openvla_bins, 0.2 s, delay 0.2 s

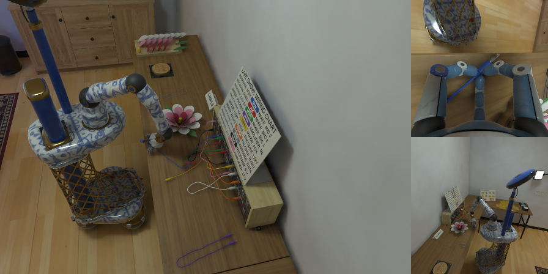R -329 47 1861, -48 27 84, 26 -86 43, 12, tips 0 -13 132, 14 8 132, -11 7 133. Base. Camera 1430, 5 -67 -74

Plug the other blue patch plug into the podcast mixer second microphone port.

128 128 128 128 128 128 0 128 129 126 125 126 125 131 127 125 128 128 128
